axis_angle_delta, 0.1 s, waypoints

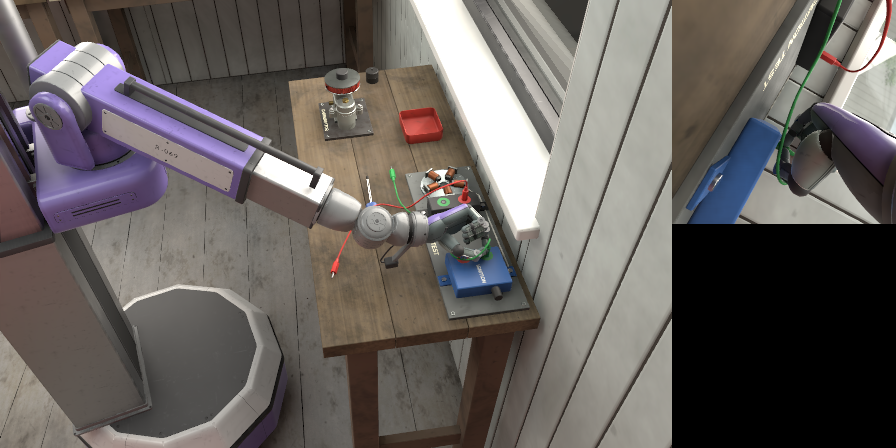R 677 -448 58, 57 -79 -24, 81 59 0, 0, tips 17 38 105, 19 55 104, 7 32 70, -8 28 64, -17 31 57. Camera 175 -1084 950, 21 66 -72, 93 -36 -6

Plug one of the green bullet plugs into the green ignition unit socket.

position: 0.0 0.1 -0.2; rotation: 0.76 -0.44 -0.47 0.5; thumb: 0.4 2.2 -1.7; index: 0.5 -2.0 -1.7; middle: 0.0 0.0 0.0; ring: -0.1 0.0 -0.2; little: 0.1 0.0 0.1
